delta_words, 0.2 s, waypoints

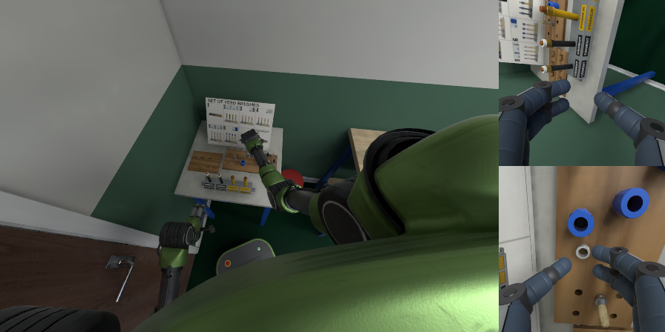R 1 866 602, 0 100 0, 5 0 -100, 22, tips 0 -20 146, 12 19 147, -12 19 146. L -207 731 191, 5 66 75, -4 75 -66, 26, tips 0 22 145, 12 -21 147, -12 -21 147. Base. Head -22 60. Camera 924, 0 87 50, 100 0 0

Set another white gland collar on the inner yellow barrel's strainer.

R down 17t500500500i500500500m500500500 L right 0 open 1t500500500i500500500m500500500 B500500500 E501499
